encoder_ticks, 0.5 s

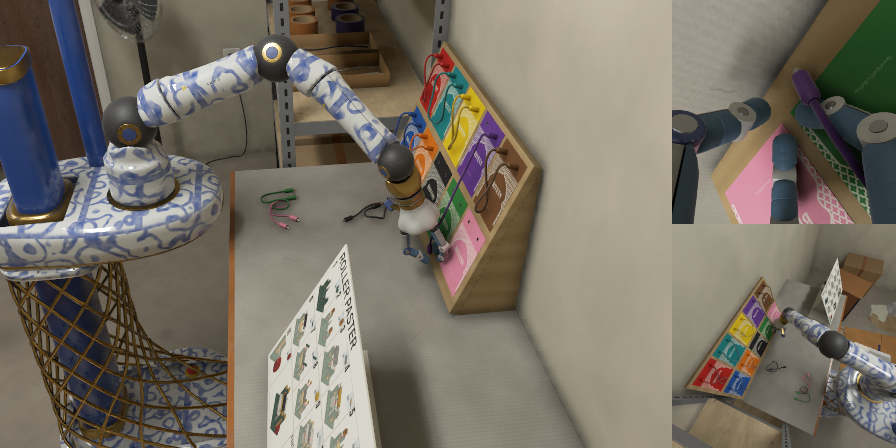R joints -5 64 -40 76 65 40 -60, 686 -186 56, 37 -4 -93, 93 4 37, 20, tips 0 -19 146, 15 9 146, -15 9 145. Torso joints 586. Base. Camera 326 -1332 963, 10 81 -57, 99 -13 -1
1995,2773,1597,2918,2784,2500,1362,20,0,-19,146,15,9,146,-15,9,145,586,0,0,2048

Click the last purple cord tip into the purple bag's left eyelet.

1997,2780,1597,2904,2784,2502,1368,29,0,-19,146,14,17,147,-15,20,147,586,0,0,2048
